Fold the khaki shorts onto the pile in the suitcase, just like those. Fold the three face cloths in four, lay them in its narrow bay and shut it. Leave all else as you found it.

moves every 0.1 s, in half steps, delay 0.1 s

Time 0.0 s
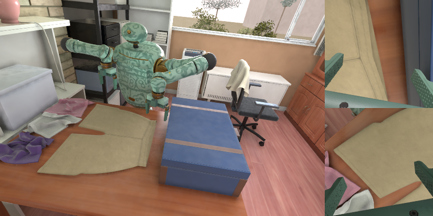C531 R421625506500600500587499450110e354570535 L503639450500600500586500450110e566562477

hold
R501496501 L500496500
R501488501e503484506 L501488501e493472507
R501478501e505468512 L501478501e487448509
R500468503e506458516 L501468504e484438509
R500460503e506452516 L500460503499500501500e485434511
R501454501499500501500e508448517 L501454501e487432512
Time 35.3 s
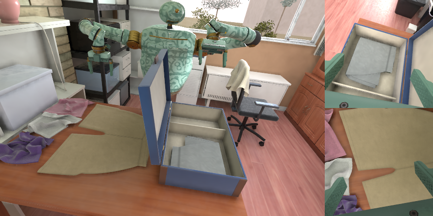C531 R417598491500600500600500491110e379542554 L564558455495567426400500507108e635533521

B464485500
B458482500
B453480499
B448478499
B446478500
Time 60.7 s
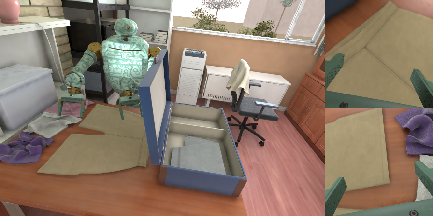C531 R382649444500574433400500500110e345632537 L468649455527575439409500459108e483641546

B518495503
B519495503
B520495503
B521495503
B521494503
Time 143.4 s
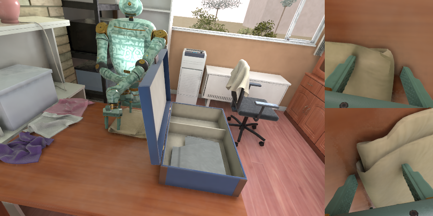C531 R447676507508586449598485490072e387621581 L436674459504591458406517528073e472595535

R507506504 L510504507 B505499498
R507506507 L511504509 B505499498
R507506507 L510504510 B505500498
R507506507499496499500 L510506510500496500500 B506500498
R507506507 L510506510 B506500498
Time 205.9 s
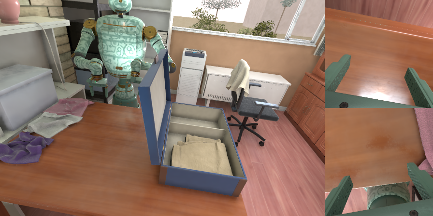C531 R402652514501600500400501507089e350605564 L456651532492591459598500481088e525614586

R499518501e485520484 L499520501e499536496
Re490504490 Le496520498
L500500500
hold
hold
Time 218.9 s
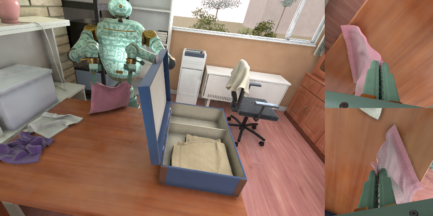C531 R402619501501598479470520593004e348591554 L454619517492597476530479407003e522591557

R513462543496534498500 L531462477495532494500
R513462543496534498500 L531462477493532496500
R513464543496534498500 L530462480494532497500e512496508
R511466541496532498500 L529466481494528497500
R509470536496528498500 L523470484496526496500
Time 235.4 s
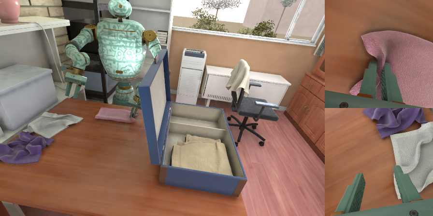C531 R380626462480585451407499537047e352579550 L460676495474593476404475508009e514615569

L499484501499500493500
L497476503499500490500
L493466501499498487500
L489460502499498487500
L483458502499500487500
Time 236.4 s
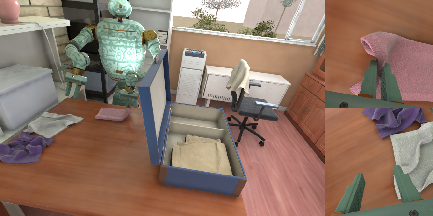C531 R380626462480585451407499537047e352579550 L451658495495596474400497507008e508609560

L462466506499500484500
L459468506499500484500
L462472506499500484500
L466476504499500484500
L476482503500500489500
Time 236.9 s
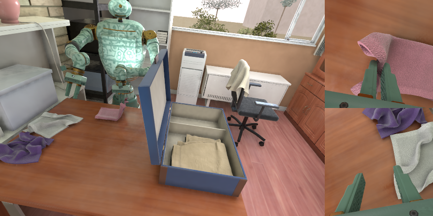C531 R380626462480585451407499537047e352579550 L441650496509596473401511507008e496605553

L486488502500500494500
hold
L499498501
hold
hold
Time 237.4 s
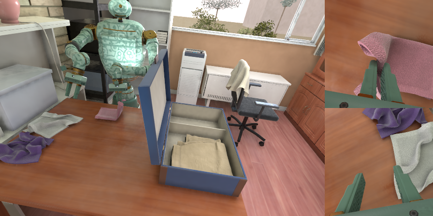C531 R380626462480585451407499537047e352579550 L440649496511596473401514507008e494605552

L500498500499500499500
hold
hold
L500500503
hold
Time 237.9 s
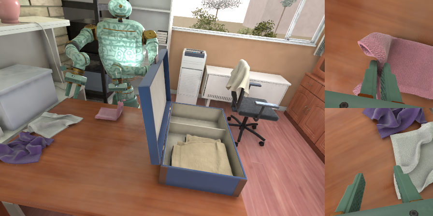C531 R380626462480585451407499537047e352579550 L439649496512596473401514507008e494605552

hold
L496500501
L489502502499500499500
L477504502497500494500
L467508503495502491500
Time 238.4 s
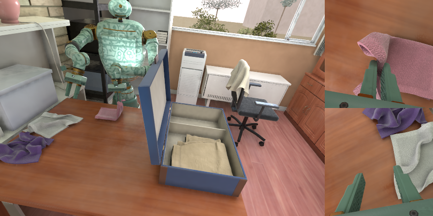C531 R380626462480585451407499537047e352579550 L437650497513595472401516507008e491605552

L457510504493502490500
L453512505493502490500
L453514505493502490500
L454518507493502490500
L457520507493502493500
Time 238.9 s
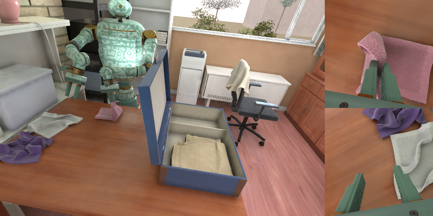C531 R380626462480585451407499537047e352579550 L425653497522592467404526508008e478605551

L459522506493502493500
L462526506493502493500
L463528504495502494500
L469528505495502494500
L470528506495502494500
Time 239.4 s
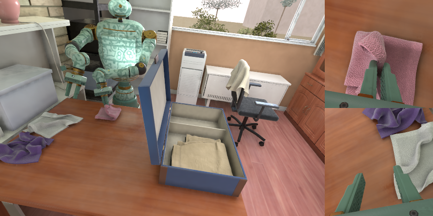C531 R380626462480585451407499537047e352579550 L415660498527588462406532507008e466606553

L472528505496500496500
L476528503497500494500
L480526502
L481526504500502497500
L484524504499500499500
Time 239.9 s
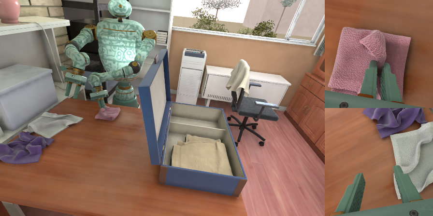C531 R380626462480585451407499537047e352579550 L409668499531586460407537507008e455605556

L487522504499500499500
L490514501499500499500
L494508500
hold
hold
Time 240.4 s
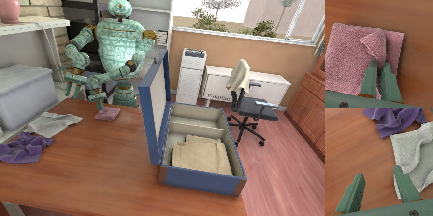C531 R380626462480585451407499537047e352579550 L407671499532586460408538507008e450605558

hold
L499500501
L499500501500500500503
L499498501
L497496503500500500510
L496490501
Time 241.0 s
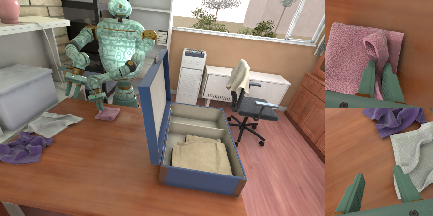C531 R380626462480585451407499537047e352579550 L407671499532586460408538507022e449605558

L494486503500500500505
L494482505
L496480507500500500505
L498476507501500501500
L501474507501500504506
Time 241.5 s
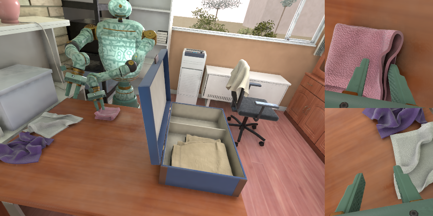C531 R380626462480585451407499537047e352579550 L405667500532586460407537507032e451604557

L510472505504500507500
L518472502505498512506
L530472497506498519500
L538476497508498523506
L545478496510498526500
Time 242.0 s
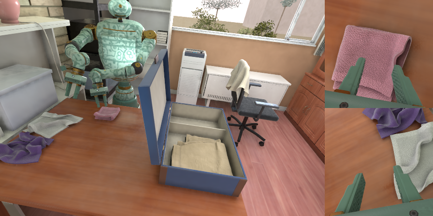C531 R380626462480585451407499537047e352579550 L411660500520591464403524508050e466607554

L550482495510498529500
L554486493510498529500
L557490494509500530500
L553494495509500527500
L547498495508500526503
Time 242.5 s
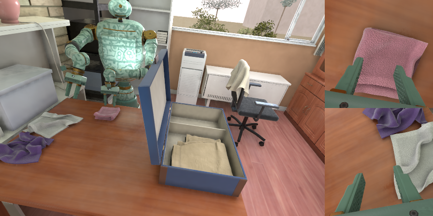C531 R380626462480585451407499537047e352579550 L425657499495596472400497508050e489610555

L533498497505500520500
L520498498504500513500
L510498499
hold
hold
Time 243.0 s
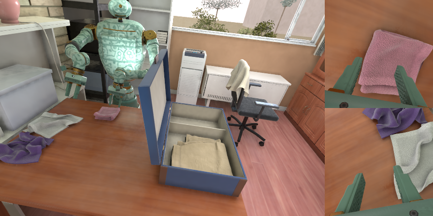C531 R380626462480585451407499537047e352579550 L430657498485596475401486508053e497610557

L500508503501502501500
L501518501506502503497
L503534500508504506500
L503546500511506509500
L503552500511506509500
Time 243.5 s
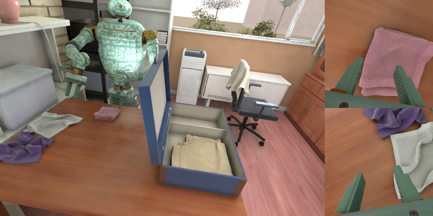C531 R380626462480585451407499537047e352579550 L430664498480596481402482510050e496612558

L503548500510504507500
L501544501
L499536501503502503500
L499522501
L499512501
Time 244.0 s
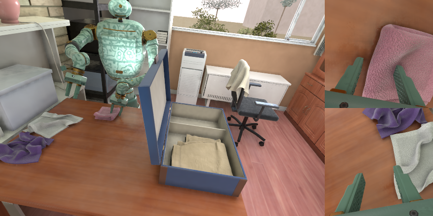C531 R380626462480585451407499537047e352579550 L430674499476596487403477511050e493614560

L500506500
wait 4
L500502500
hold
L500504500
hold
hold
hold
L500502500
hold
hold
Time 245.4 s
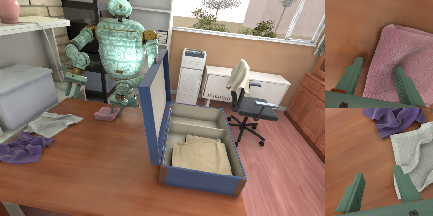C531 R380626462480585451407499537047e352579550 L430675499476596487403477511050e493615560

L499502501500500500495
L496502501500500503500
L491502503500500506491
L491502503500500506500
L493502501501500507495
L493502501500500508500
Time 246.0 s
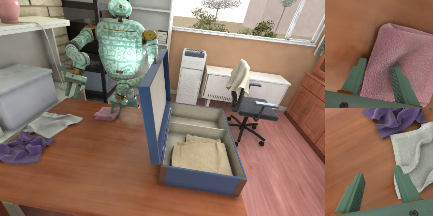C531 R380626462480585451407499537047e352579550 L429675499473595487404474511035e493615560

L493502501501500510495
L490502501501500510500
L492500500501500513495
L492500500501500516500
L496500501501500513494
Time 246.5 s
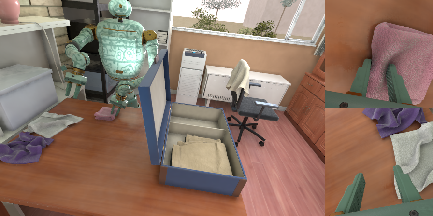C531 R380626462480585451407499537047e352579550 L427675499464592488407465511026e495616562

L493502501501500510500
L493500501501500507495
L493500501
L494500503500500503493
L494500503
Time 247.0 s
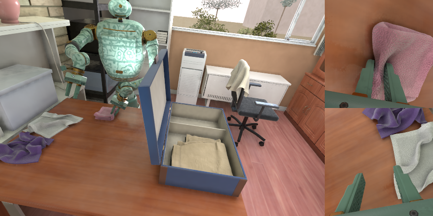C531 R380626462480585451407499537047e352579550 L426675499457590489410458510017e495617562

L496502501500500500494
L496502501500500500494
L496502501501500499495
L497502503501500499495
L499502501499502499495
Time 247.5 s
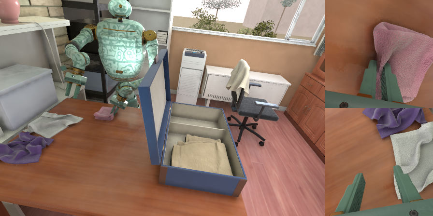C531 R380626462480585451407499537047e352579550 L425675499457590489410458510009e494617562

hold
L500502503500500500500
hold
hold
L499498501
L499492501500500497500
